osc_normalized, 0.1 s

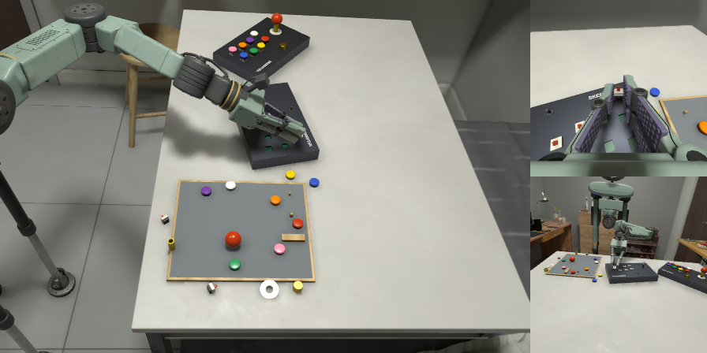R 847 22 81, 87 -18 -46, -20 -98 0, 13. Camera 649 -707 789, 13 64 -76, 99 -11 7

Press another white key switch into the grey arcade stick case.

[0.014, 0.002, -0.032, -0.003, -0.016, 0.006, 0.87]
